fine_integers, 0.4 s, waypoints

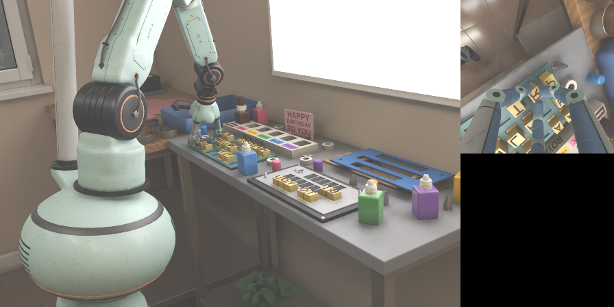R 333 334 34, 0 41 -91, 88 44 20, 19, tips 0 -19 146, 12 7 144, -17 12 147. Base. Camera -303 -1029 471, 45 84 -31, 86 -50 -9
33308,33448,3441,-14683,-24801,-5300,1949,0,-1892,14628,1156,662,14368,-1731,1187,14651,0,0,0

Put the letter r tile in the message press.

33546,32475,6308,-14680,-24805,-5307,102,0,-1134,14272,777,385,14173,-781,309,14124,-5,5,0
